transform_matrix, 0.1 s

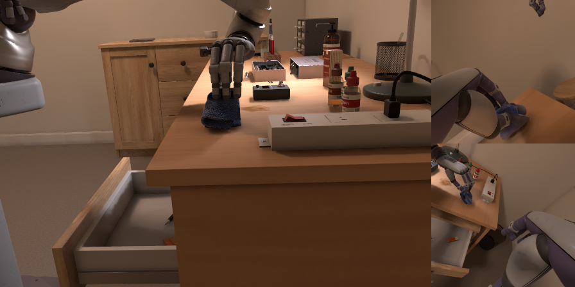R 477 137 960, 0 0 -100, 80 60 0, 106, tips 16 -12 136, 28 115 137, 5 116 138, -18 116 134. L 562 487 802, 45 -42 -79, -58 53 -62, 2, tips 17 -48 134, 24 -66 138, 5 -66 138, -13 -61 134. Camera 1140 126 942, -81 48 -32, 52 85 -5
right matrix: -0.604 0.797 0.000 0.477 0.797 0.604 0.001 0.137 0.001 0.000 -1.000 0.960; gripper: 0.106; thumb: 0.016 -0.012 0.136; index: 0.028 0.115 0.137; middle: 0.005 0.116 0.138; ring: -0.018 0.116 0.134
left matrix: -0.674 -0.584 0.453 0.562 -0.739 0.528 -0.419 0.487 0.005 -0.617 -0.787 0.802; gripper: 0.002; thumb: 0.017 -0.048 0.134; index: 0.024 -0.066 0.138; middle: 0.005 -0.066 0.138; ring: -0.013 -0.061 0.134

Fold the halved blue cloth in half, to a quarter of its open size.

left matrix: -0.680 -0.617 0.396 0.544 -0.733 0.568 -0.373 0.503 0.005 -0.544 -0.839 0.789; gripper: 0.000; thumb: 0.020 -0.070 0.122; index: 0.022 -0.046 0.130; middle: 0.005 -0.057 0.133; ring: -0.013 -0.062 0.134
